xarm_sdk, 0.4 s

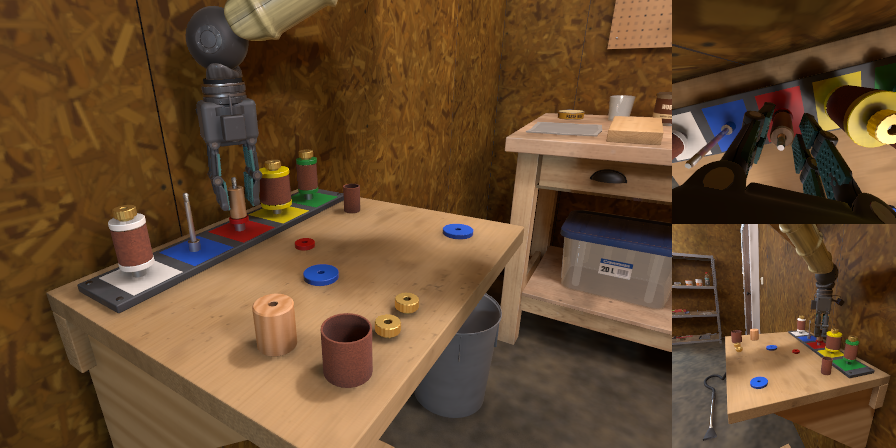R 925 -422 955, 1 0 -100, -82 -57 -1, 35. Base. Camera 631 209 1165, 19 -91 -37, -98 -19 -4
arm.set_servo_cartesian([924.7, -422.2, 955.0, -179.6, -0.2, -54.9])
arm.set_gripper_position(269)
base.move(0.0, 0.0, 0.0)

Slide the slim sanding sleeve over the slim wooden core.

arm.set_servo_cartesian([923.4, -422.9, 978.1, -179.7, -0.3, -54.9])
